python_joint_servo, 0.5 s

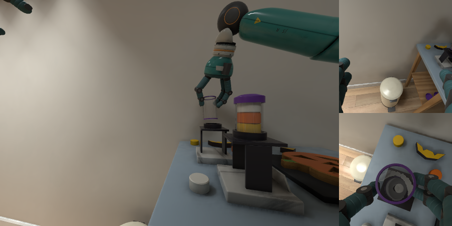R joints 103 61 -41 107 -106 101 -37, 584 -157 998, 45 8 -89, 17 -99 0, 43, tips 0 -30 145, 12 30 146, -12 29 146. L joints 37 81 57 130 -82 91 -62, 416 326 1149, 80 -37 -48, -39 -92 5, 126, tips 0 75 145, 12 -74 147, -12 -74 147. Torso joints 365. Base. Head -1 0. Camera 183 -2 960, 100 -2 0, -2 -100 0
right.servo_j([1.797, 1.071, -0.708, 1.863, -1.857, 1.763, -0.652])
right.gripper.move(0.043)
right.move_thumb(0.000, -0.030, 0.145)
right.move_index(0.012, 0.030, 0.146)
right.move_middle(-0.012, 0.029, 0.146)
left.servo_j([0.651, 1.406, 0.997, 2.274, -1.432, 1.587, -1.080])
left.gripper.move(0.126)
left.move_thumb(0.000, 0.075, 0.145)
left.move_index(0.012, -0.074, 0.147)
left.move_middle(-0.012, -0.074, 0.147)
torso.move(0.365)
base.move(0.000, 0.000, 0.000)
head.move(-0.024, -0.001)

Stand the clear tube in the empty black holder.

right.servo_j([1.766, 1.087, -0.711, 1.881, -1.868, 1.742, -0.666])
right.gripper.move(0.028)
right.move_thumb(0.000, -0.025, 0.144)
right.move_index(0.012, 0.024, 0.145)
right.move_middle(-0.012, 0.025, 0.145)
